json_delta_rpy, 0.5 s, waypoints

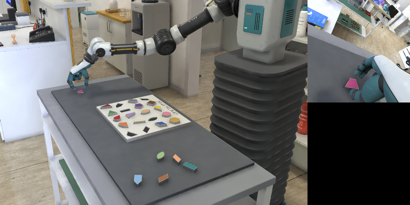R 553 -617 848, 0 1 -100, 87 -50 0, 34, tips 15 22 125, 23 71 125, 6 72 125, -10 40 66, -21 39 60. Base. Camera 1205 755 1426, -58 -71 -41, -77 63 0

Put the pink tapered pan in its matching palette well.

{"arm": {"position": {"x": 0.6, "y": 0.2, "z": -18.6}, "rotation": {"roll": -0.1, "pitch": -0.1, "yaw": 0.0}, "grip": 0.19, "thumb": {"thumb_x": 0.1, "thumb_y": 9.1, "thumb_z": 0.0}, "index": {"index_x": 0.0, "index_y": -7.9, "index_z": 0.0}, "middle": {"middle_x": 0.0, "middle_y": -8.6, "middle_z": 0.1}, "ring": {"ring_x": -0.1, "ring_y": 0.1, "ring_z": -0.3}, "little": {"little_x": 0.4, "little_y": 0.1, "little_z": 0.1}}, "base": {"forward": -0.1, "left": -0.1, "turn_left": 0.0}}
